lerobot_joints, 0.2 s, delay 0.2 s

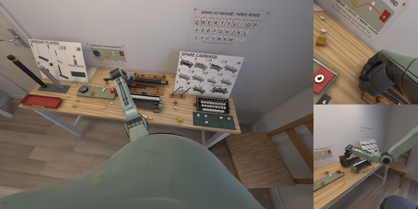R joints -32 35 72 -18 -74 30, 712 342 25, 0 0 -100, 100 4 0, 19, tips 20 37 148, 31 75 150, 8 75 149, -14 48 80. Torso joints 571. Base. Camera 99 10 758, 54 8 -84, 15 -99 0
{"j1.pos": -31.9, "j2.pos": 34.8, "j3.pos": 71.7, "j4.pos": -18.1, "j5.pos": -74.2, "j6.pos": 29.6, "grip.pos": 16, "thumb_x.pos": 19.7, "thumb_y.pos": 37.0, "thumb_z.pos": 148.4, "index_x.pos": 30.7, "index_y.pos": 75.0, "index_z.pos": 149.8, "middle_x.pos": 8.0, "middle_y.pos": 74.5, "middle_z.pos": 149.4, "ring_x.pos": -13.5, "ring_y.pos": 48.3, "ring_z.pos": 79.6, "t1.pos": 571.0, "forward.pos": 0.0, "left.pos": 0.0, "turn_left.pos": 0.0}

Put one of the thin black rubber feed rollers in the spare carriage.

{"j1.pos": -32.0, "j2.pos": 34.9, "j3.pos": 71.6, "j4.pos": -18.1, "j5.pos": -74.2, "j6.pos": 29.6, "grip.pos": 9, "thumb_x.pos": 19.7, "thumb_y.pos": 41.0, "thumb_z.pos": 148.4, "index_x.pos": 30.7, "index_y.pos": 69.5, "index_z.pos": 149.8, "middle_x.pos": 7.9, "middle_y.pos": 70.4, "middle_z.pos": 149.4, "ring_x.pos": -13.2, "ring_y.pos": 48.3, "ring_z.pos": 78.9, "t1.pos": 571.0, "forward.pos": 0.0, "left.pos": 0.0, "turn_left.pos": 0.0}
